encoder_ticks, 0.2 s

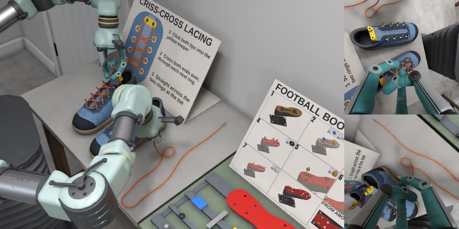R joints 107 51 -98 109 -111 79 11, 548 -201 117, 36 26 -90, -81 -38 -44, 8, tips 0 24 113, 6 3 144, -5 3 144. L joints 106 22 -86 82 -93 110 -121, 489 26 190, -20 -33 -92, -82 -46 35, 22, tips 0 -29 102, 12 -7 146, -12 -7 147. Torso joints 204. Base. Camera 236 -968 1000, 31 65 -70, 91 -42 0
3262,2624,936,3288,780,2951,2172,8,0,24,113,6,3,144,-5,3,144,3251,2300,1072,2976,992,3297,676,22,0,-29,102,12,-7,146,-12,-7,147,204,0,0,2048

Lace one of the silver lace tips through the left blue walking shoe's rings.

3250,2581,943,3250,795,2942,2144,15,0,24,114,-10,1,135,12,1,134,3251,2301,1072,2976,992,3297,676,21,0,-28,101,12,-7,146,-13,-7,147,204,-2,3,2025
